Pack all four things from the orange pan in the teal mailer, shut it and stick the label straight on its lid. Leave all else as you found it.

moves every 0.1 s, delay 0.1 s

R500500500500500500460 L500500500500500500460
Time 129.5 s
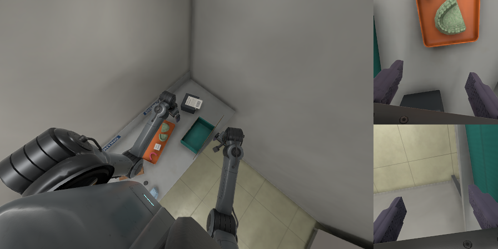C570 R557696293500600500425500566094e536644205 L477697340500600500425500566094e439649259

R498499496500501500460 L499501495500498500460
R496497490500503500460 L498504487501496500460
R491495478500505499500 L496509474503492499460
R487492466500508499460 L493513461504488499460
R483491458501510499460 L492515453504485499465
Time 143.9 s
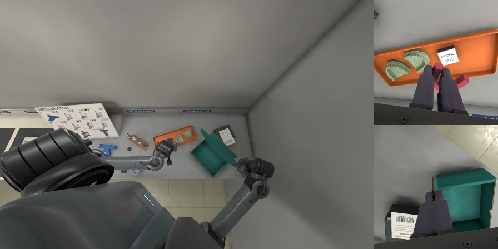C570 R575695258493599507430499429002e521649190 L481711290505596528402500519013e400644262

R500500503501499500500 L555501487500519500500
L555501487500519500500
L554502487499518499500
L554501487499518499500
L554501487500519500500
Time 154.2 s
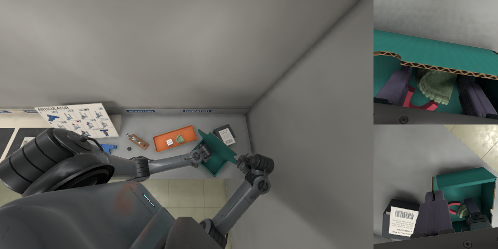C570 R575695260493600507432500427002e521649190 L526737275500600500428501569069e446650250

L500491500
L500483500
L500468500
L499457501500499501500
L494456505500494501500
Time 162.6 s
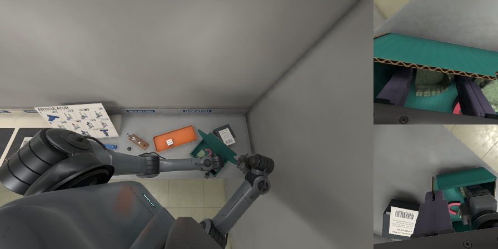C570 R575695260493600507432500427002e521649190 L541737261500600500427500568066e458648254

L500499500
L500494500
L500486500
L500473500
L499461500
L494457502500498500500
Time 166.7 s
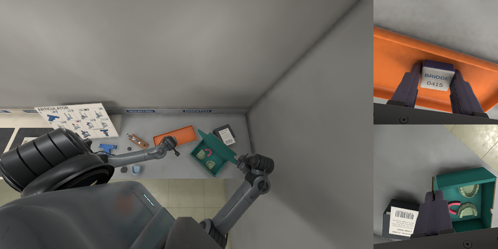C570 R575695260493600507432500427002e521649190 L468736300488596525410500457045e402645254

hold
L500500500500500500497
hold
L500498500
L500491500
L500483500
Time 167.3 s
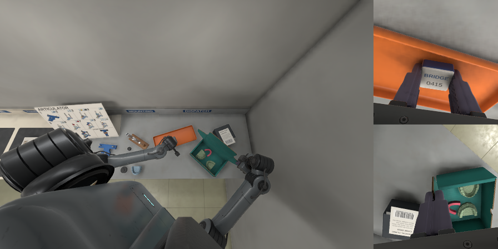C570 R575695260493600507432500427002e521649190 L468735300488596524410500457041e401645255

L500480500
L499482500
L499489500
hold
hold
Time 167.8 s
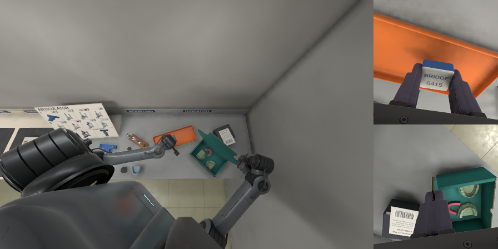C570 R575695260493600507432500427002e521649190 L468727300488596524410500457041e397643257

hold
L501492500
L502483500
L508471498
L518463495501502500500
L531470490500512500500
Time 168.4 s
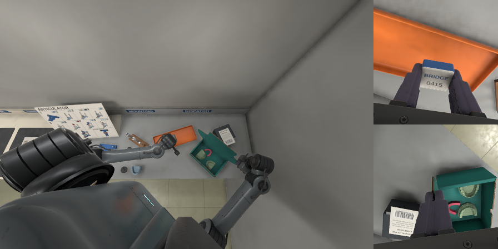C570 R575695260493600507432500427002e521649190 L471717299488596525410500457041e396641269

L541481486500521500500
L548491482500523500500
L550498483500522500500
L551502482499521500500
L550502482499520500500
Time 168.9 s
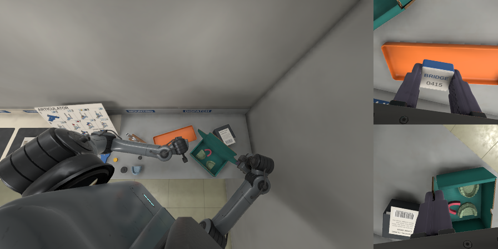C570 R575695260493600507432500427002e521649190 L495710291498596528400500494041e411644280

L550502482500520500500
L550501482500521500500
L550501482499521499500
L550502482499520499500
L549502482500520500500
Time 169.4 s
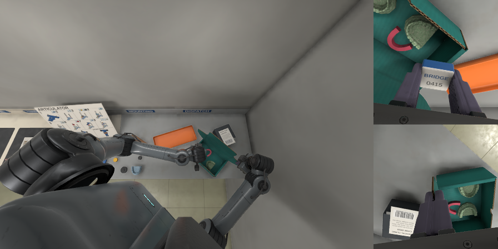C570 R575695260493600507432500427002e521649190 L523712281509596526406500533041e432649275

L550501482500520500500
L549502482500520500500
L546505482500520499500
L533517487500514499500e528497492
L518530493499507500500e520497494
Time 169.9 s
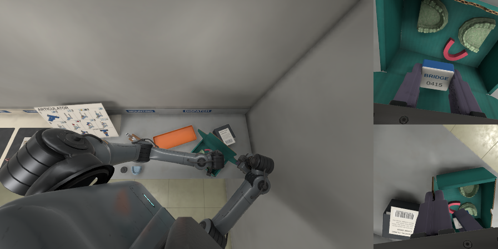C570 R575695260493600507432500427002e521649190 L549714271518596521424500566041e452648269

L507534499499503500500
L503532501
L501528502
L500523501
L500518501
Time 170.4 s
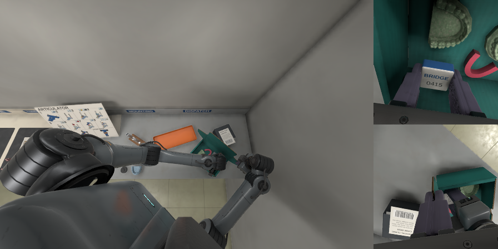C570 R575695260493600507432500427002e521649190 L553731271518596520427500569041e459647267

L500514500500500499510
L500508501
hold
L500499500
L500498500
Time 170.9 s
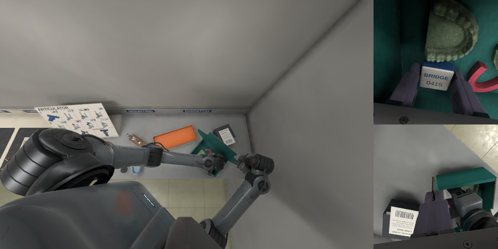C570 R575695260493600507432500427002e521649190 L553736271519596520427500569051e460646266

L500492500
L500483500501500500500
L499469500
L499457500501500499500
L495452504502502499500
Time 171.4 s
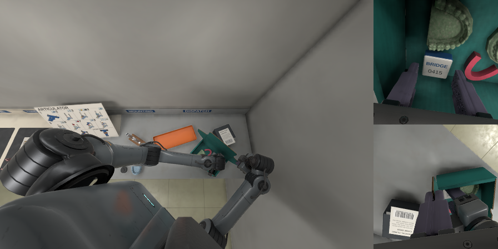C570 R575695260493600507432500427002e521649190 L553725271520596521427500569051e454648269

L491455506503504500500
L494473504e490501506
L498491501e497502494
Le501502487
L500501500501500500500e502502486
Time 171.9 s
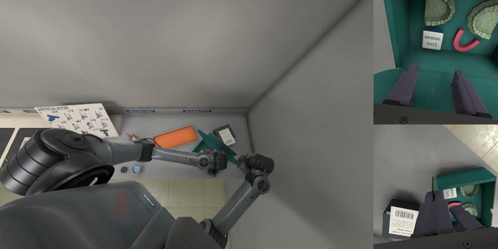C570 R575695260493600507432500427002e521649190 L550710272521595523430499571051e450649269

Le503501486
Le504501485
Le505501483
L493495504502506502497
L480483513507520505496
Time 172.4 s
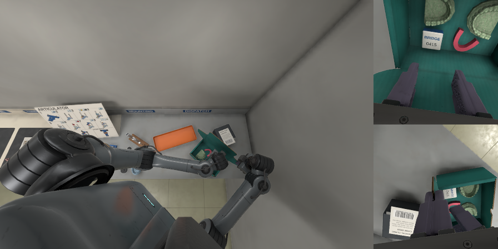C570 R575695260493600507432500427002e521649190 L550710272521595523431498572051e450649262

L468476523511530508500
L461476525511534509500
L460477525511534509497
L460477525512534509500
L462478526512534509497
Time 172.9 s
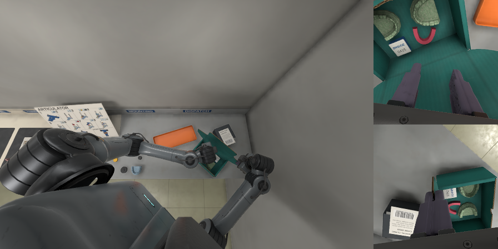C570 R575695260493600507432500427002e521649190 L531697285523593529483474595044e428646283

L465479527511533509500
L475481524507529509497
L488488520500522508500
L497494516495517507497
L499496516493515507500
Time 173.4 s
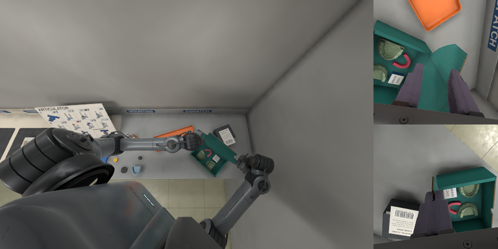C570 R575695260493600507432500427002e521649190 L518688298524594526539466586035e417649265

L503497521489515509497e554509454
L509499523485516511500e571503475
L513501520485515511497e568498497
L511509514489511508500e545496508
L507516508494506504500e522497509
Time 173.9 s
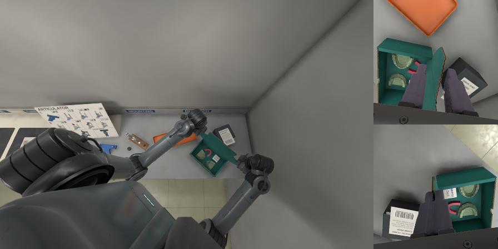C570 R575695260493600507432500427002e521649190 L521688308511599497566495575029e448650253

L504518502498502502500e505499506
L502515500500500500497e499500503
L501508500500500500496
hold
L500500500500500500497
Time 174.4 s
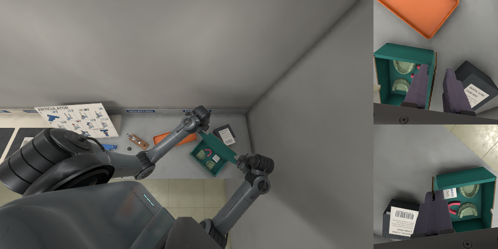C570 R575695260493600507432500427002e521649190 L523695309508599493569500573025e450650255

hold
L500500500500500500497
hold
L500500500500500500497
hold
